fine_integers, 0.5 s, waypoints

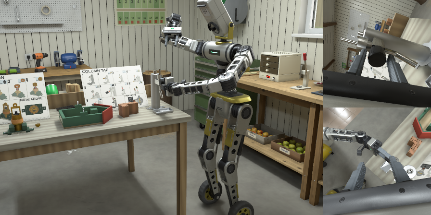R 368 -106 425, 44 50 -74, 75 -67 0, 52. L 448 -71 189, -5 -100 0, -7 0 -100, 44. Base. Camera 1347 1675 580, -44 -86 -27, -89 46 -1
36794,-10582,42461,-24547,-11001,-9392,5217,44756,-7138,18942,229,-21626,21586,4446,0,0,0

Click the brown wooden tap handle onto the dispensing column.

36797,-10597,42466,-24546,-10998,-9393,5217,44746,-7116,18889,9,-21684,21660,2406,-11,-3,1
